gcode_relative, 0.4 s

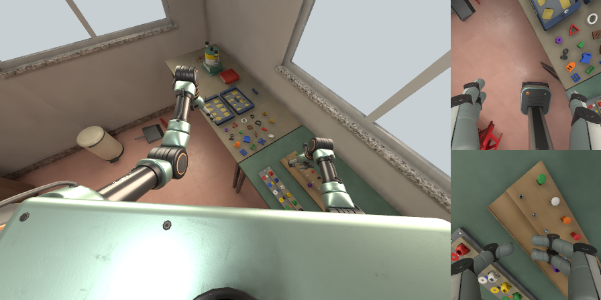R 450 -386 63, 0 -1 -100, 2 -100 1, 23, tips 0 -26 129, 12 15 131, -12 15 130. L 599 165 261, 0 0 -100, 0 -100 0, 126, tips 0 75 145, 12 -74 147, -12 -74 147. Base. Camera 118 2 852, 47 2 -88, 5 -100 0

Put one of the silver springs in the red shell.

T1 G91 G1 X49.4 Y4.4 Z-5.9 A0.3 B0.1 C-2.9 S14.0
T1 M100 (thumb) 0.0 7.3 0.1
